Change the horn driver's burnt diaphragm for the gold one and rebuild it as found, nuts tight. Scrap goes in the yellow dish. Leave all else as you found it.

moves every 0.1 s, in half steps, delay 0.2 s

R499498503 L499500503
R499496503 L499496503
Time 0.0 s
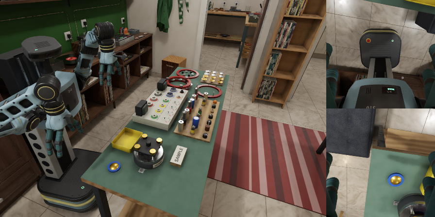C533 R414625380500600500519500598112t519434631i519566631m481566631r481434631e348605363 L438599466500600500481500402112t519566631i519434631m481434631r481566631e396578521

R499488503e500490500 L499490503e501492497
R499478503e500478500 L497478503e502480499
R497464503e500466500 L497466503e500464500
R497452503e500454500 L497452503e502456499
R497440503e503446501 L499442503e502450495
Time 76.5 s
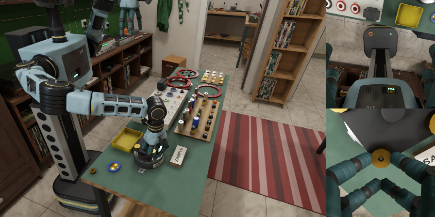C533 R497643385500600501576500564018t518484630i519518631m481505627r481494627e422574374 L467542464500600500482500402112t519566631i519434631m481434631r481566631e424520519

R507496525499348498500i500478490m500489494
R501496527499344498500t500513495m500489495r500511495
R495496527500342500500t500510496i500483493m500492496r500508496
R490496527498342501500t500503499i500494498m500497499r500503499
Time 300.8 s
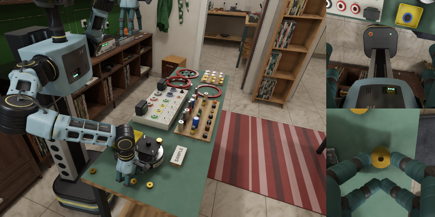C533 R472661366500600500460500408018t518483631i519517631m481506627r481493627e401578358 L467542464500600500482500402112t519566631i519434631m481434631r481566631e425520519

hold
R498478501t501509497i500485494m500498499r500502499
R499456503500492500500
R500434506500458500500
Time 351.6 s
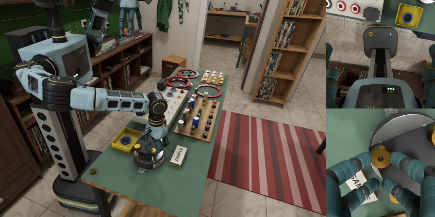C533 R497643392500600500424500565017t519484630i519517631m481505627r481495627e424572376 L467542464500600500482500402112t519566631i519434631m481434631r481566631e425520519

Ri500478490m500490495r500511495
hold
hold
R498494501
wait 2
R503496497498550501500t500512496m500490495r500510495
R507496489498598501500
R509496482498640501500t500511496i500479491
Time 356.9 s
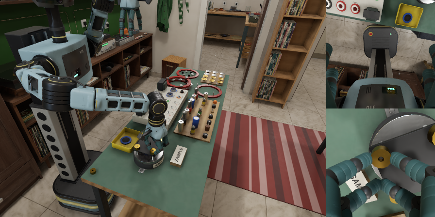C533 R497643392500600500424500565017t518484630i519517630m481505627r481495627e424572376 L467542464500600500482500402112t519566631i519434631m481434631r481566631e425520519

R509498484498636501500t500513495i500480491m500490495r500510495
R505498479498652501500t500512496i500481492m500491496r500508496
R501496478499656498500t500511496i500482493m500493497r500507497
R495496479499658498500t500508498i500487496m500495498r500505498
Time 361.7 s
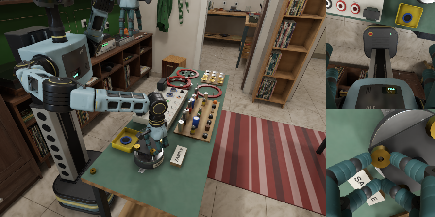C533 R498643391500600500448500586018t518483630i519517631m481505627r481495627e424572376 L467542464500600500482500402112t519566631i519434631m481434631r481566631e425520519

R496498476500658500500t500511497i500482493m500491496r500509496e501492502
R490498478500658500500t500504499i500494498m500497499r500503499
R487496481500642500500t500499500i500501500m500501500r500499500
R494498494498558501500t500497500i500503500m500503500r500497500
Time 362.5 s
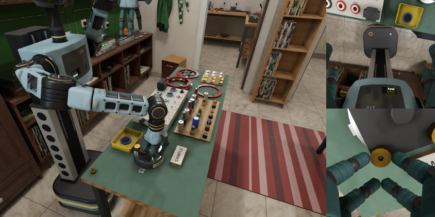C533 R498643386500600500556500583026t518479631i519521631m481509628r481491628e424571376 L467542464500600500482500402112t519566631i519434631m481434631r481566631e425520519

R497498527500344500500t500504500i500495500m500504503r500496503
R490498527500342500500i500495500
R487498524500350500500t500504501i500495500e499500498
R489498517500392500500t501500500i500499499m500501500r500499500
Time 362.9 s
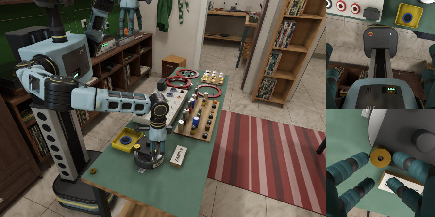C533 R498643390500600500474500597024t518480631i519520631m481517630r481483630e424572376 L467542464500600500482500402112t519566631i519434631m481434631r481566631e425520519

R493498509500440500500t500509497i500485495m500487495r500513495
Rt500518492i500472487m500475487r500525487
Rt500520490i500468483m500472484r500528484
Rt500519492i500470485m500481490r500519490
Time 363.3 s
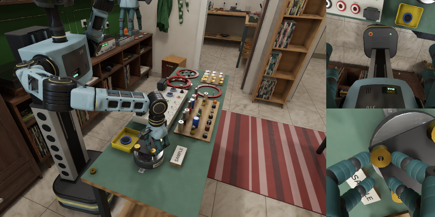C533 R497643392500600500425500566019t519483631i519518631m481510629r481490629e424572376 L467542464500600500482500402112t519566631i519434631m481434631r481566631e425520519

Rt500517493i500472487m500485492r500515492
R500498500500526500500t500515494i500474488m500486493r500513493
R504498494500574500500t500514495i500475489m500488494r500512494
R508498487500618500500i500477490r500511495
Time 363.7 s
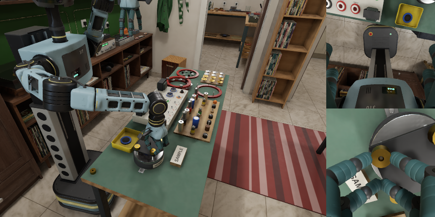C533 R497643392500600500425500566018t519484630i519517631m481505627r481495627e424572376 L467542464500600500482500402112t519566631i519434631m481434631r481566631e425520519

R508498480498646501500t500513495i500478491m500489495r500510495
R503498478498654501500i500479491m500490495r500509495
R498498477498658501500t500512496i500480492m500492496r500508496
R492498477499658498500t500506498i500490497m500496498r500504498e497488497
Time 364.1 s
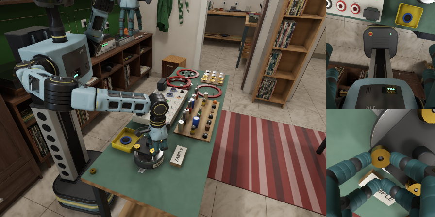C533 R499643389500600500478500598018t519483630i519517631m481506627r481494627e425572377 L467542464500600500482500402112t519566631i519434631m481434631r481566631e425520519

R486498479499658498500t501500500i500500499m500499500r500501500e491486493
R489498487499604498500t500498500i500502500m500502500r500498500
R498498501500510500500t500496500i500504500m500504500r500496500
R505498513500420500500t500494500i500505500m500510501r500490501
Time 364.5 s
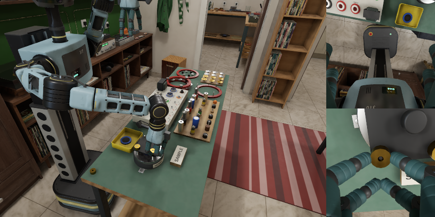C533 R498643385500600500561500579020t519482631i519519631m481507628r481493628e423570376 L467542464500600500482500402112t519566631i519434631m481434631r481566631e425520519

R508498523500366500500t500496500m500512502r500488502
R505498526498348501500i500502500m500511502r500489502
R499498528498344501500m500508502r500492502
R493498528500342500500t500504501i500495500m500499502r500501502
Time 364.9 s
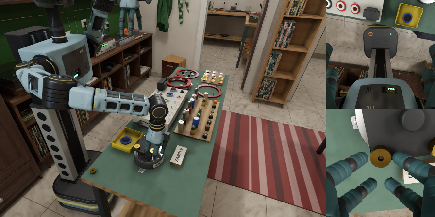C533 R498643387500600500529500596030t519477631i519523631m481516629r481484629e424571377 L467542464500600500482500402112t519566631i519434631m481434631r481566631e425520518

R488498525500342500500m500498501r500502501
R486498520500368500500t500504500i500495500m500496500r500503500
R489498512500416500500t500505500i500495500m500497500r500503500
R494498506t500511496i500485494m500484494r500516494
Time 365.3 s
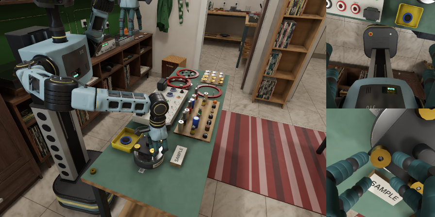C533 R498643391500600500444500583024t519480631i519520631m481519631r481481631e424572376 L467542464500600500482500402112t519566631i519434631m481434631r481566631e425520518

Rt500520491i500470485m500471485r500530485
Rt500523487i500465479m500468480r500532480
Rt500519491i500471484m500482489r500518489
R499496503500508500500t500514494i500476489m500488494r500512494
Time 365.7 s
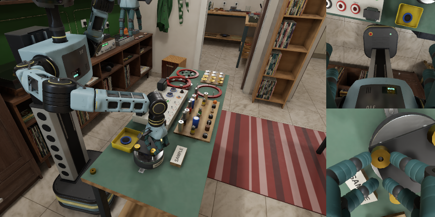C533 R497643392500600500424500565017t519484630i519517631m481505626r481495626e424573375 L467542464500600500482500402112t519566631i519434631m481434631r481566631e425520518

R503496497499550498500t499513495i500477490m500489495r500510495
R507496491499598498500i500478490m500490495e510492511
R509498484500636500500t500513495i500479490r500510495
R505498479500652500500t500512495i500480491m500491495r500509495
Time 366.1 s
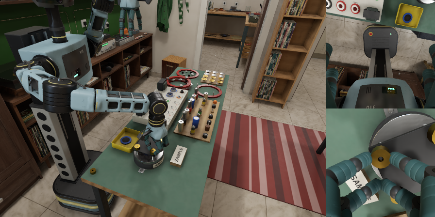C533 R497643391500600500434500575017t519484630i519517630m481506627r481494627e424573376 L467542464500600500482500402112t519566631i519434631m481434631r481566631e425520519

R501498478500656500500m500491496r500508496
R496496478498656501500t500509497i500485494m500494497r500506497
R490496478498658501500t500503499i500495498m500498499r500502499
R487496481500642500500t500499500i500501500m500501500r500499500
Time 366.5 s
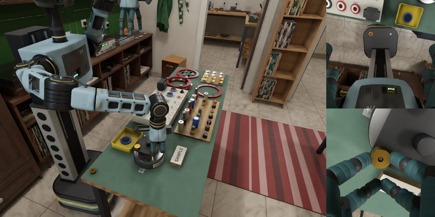C533 R498643388500600500511500599018t518483630i519517630m481506627r481494627e424571376 L467542464500600500482500402112t519566631i519434631m481434631r481566631e425520519

R494498494500560500500t500497500i500503500m500503500r500497500
R503498508500462500500t500496500i500505500m500505500r500496500
R507498519498386501500m500504500
R507498525500354500500t500499500i500502500m500507501r500493501
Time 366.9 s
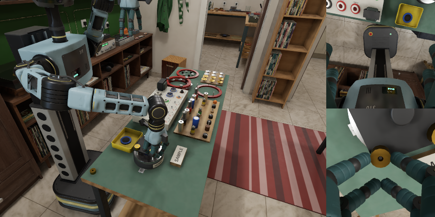C533 R497643385500600500568500573023t518481630i519520631m481508627r481492627e423571376 L467542464500600500482500402112t519566631i519434631m481434631r481566631e425520519

R501498527500346500500t500499500m500509502r500491502e508500510
R497498527500342500500t500503501i500496501m500504504r500496504
R490498527500342500500
R487498524500350500500t500504500i500496500m500499502
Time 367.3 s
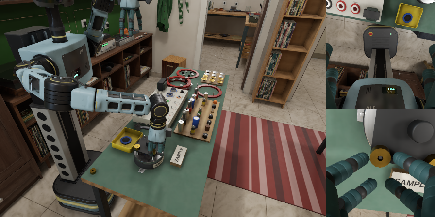C533 R499643389500600500496500600028t518479630i519522631m481516629r481485628e425572377 L467542464500600500482500402112t519566631i519434631m481434631r481566631e425520519

R487498517500392500500t500501500r500500501
R491500510500440500500t500509497i500486495m500488495r500511495
Rt500516493i500475489m500477489r500522489
Rt500518492i500473487m500476487r500525487
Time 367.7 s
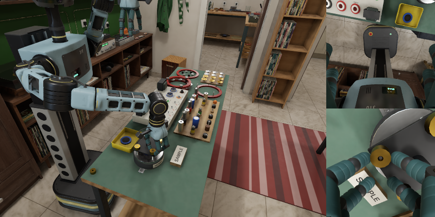C533 R497643392500600500428500569022t518481631i519519631m481516631r481485631e424572376 L467542464500600500482500402112t519566631i519434631m481434631r481566631e425520519

Rt500515493i500476488m500486492r500514492
Rt500515495i500477490m500488494r500513494
R502496499500526500500t500514495i500478491m500489495r500511495
R506496494499574498500i500479491m500490495
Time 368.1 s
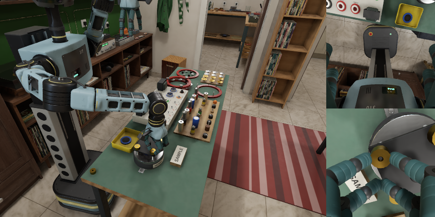C533 R497643392500600500424500565017t518483630i519517630m481505627r481495627e424572376 L467542464500600500482500402112t519566631i519434631m481434631r481566631e425520519

R510498486499618498500t500513495i500480491m500490495r500510495
R508498480499646498500t500512496i500481492m500492496r500508496
R503498478500654500500t500511496i500483493m500493497r500507497
R498498477500658500500m500494497r500506497
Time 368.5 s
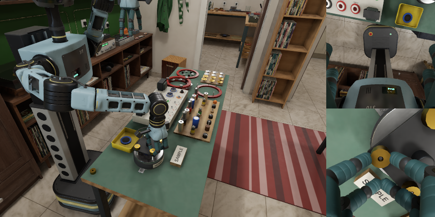C533 R498643390500600500467500594018t518483630i519517631m481506627r481494627e424572376 L467542464500600500482500402112t519566631i519434631m481434631r481566631e425520519

R492498477500658500500t500505498i500491497m500497498r500503498e500490500
R488498479500658500500t500501500i500499500m500499500r500501500
R489498487500604500500t500498500i500502500m500502500r500498500
R498498501500510500500t500496500i500504500m500504500r500496500
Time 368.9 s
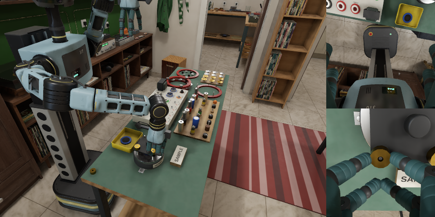C533 R498643386500600500553500585019t518482630i519518631m481507628r481494628e424571376 L467542464500600500482500402112t519566631i519434631m481434631r481566631e425520519

R505498513498420501500t500494500i500505500m500510501r500490501
R508498523498366501500i500505500m500512502r500488502
R505498526498348501500t500498500i500502500m500511502r500489502
R499498528500344500500m500507502r500492502
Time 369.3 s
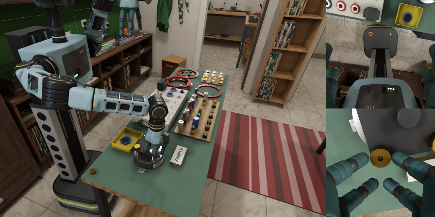C533 R498643386500600500539500592030t518477631i519523631m481515629r481486629e424571376 L467542464500600500482500402112t519566631i519434631m481434631r481566631e425520519

R493498528500342500500t501504501i500495500m500499502r500501502
R488498525500342500500t501504500m500498501r500502501
R486498522500368500500t500505500i500495500m500496500r500504500
R489498512500416500500t500505500i500495500m500497500r500503500
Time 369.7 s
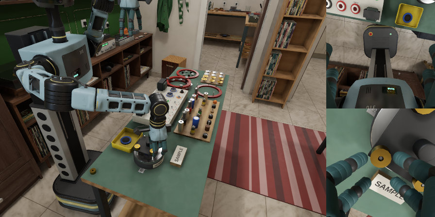C533 R498643391500600500453500588025t519479631i519521631m481519631r481481631e424573376 L467542464500600500482500402112t519566631i519434631m481434631r481566631e425520519

R494498506t500508498i500487496m500488496r500512496
Rt500518492i500472486m500473486r500527486
Rt500524487i500464478m500467479r500533479
Rt500519490i500470483m500481488r500519488
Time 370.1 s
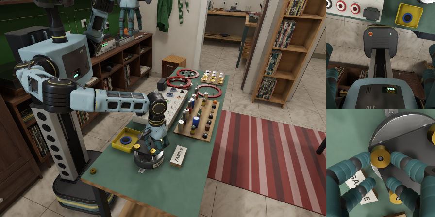C533 R497643392500600500424500565018t519483631i519517631m481507627r481493627e423573375 L467542464500600500482500402112t519566631i519434631m481434631r481566631e425520518

R499496503500508500500t500517493i500473487m500485493r500515493e506496506
R503496497500550500500t500516494i500474488m500486494r500514494e508492510
R509496488500598500500
R509496482500636500500t500516494i500476489m500487493r500513493
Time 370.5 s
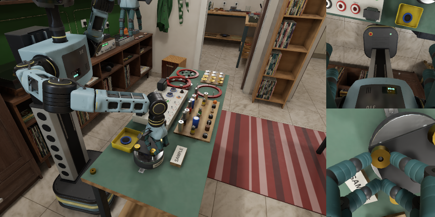C533 R497643392500600500428500570017t519483630i519517631m481505627r481495627e424572376 L467542464500600500482500402112t519566631i519434631m481434631r481566631e425520519

R505498479498652501500t500514495i500478490m500489494r500511494
R500498477498656501500t500512496i500480492m500491496r500509496
R496498476498658501500t500509497i500486494m500494497r500506497
R490496478499658498500t500503499i500495499m500498499r500502499
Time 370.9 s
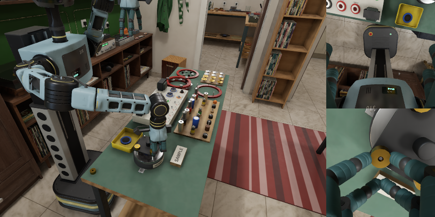C533 R499643388499600500500500600018t519483630i519517631m481506628r481494628e425572377 L467542464500600500482500402112t519566631i519434631m481434631r481566631e425520519

R488496483499642498500t500499500i500501500m500501500r500499500
R494498494500558500500t500497500i500503500m500503500r500497500
R503498508500462500500t500496500i500505500m500505500r500495500
R507498519498386501500t500494500i500505500m500511502r500489502e514504514
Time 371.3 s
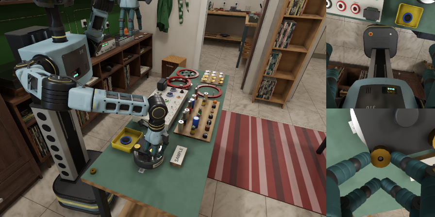C533 R497643385500600500569500572022t519481631i519520631m481508628r481492628e423571375 L467542464500600500482500402112t519566631i519434631m481434631r481566631e425520519

R507498525500354500500t500497500i500503499m500512502r500488502e511506513
R501498527500346500500i500501499m500510502r500490502e508502510
R497498527500344500500t500504500i500495500m500500502r500500502
R490498527500342500500i500496500m500498501r500502501
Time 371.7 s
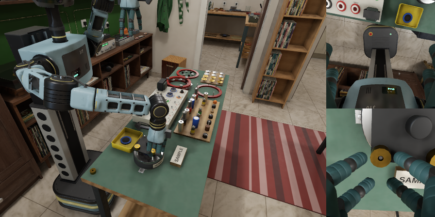C533 R499643388500600500507500600031t519477631i519523631m481519630r481481630e425572377 L467542464500600500482500402112t519566631i519434631m481434631r481566631e425520519

R487498524500350500500t500504501m500497501r500503501
R487498517500392500500t500504500i500496500m500498500r500502500
R491498510500440500500t500502500i500500501m500499500r500501500
R495498504t500510496i500484495m500484494r500516494
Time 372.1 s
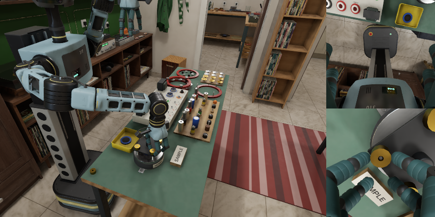C533 R497643392500600500431500572023t519481631i519520631m481517631r481483631e424572376 L467542464500600500482500402112t519566631i519434631m481434631r481566631e425520519

Rt500519491i500470485m500471484r500529484
Rt500522489i500467481m500470481r500530481
Rt500517492i500472485m500482489r500518489
R502498499497528499500t500516494i500475488m500485493r500515493
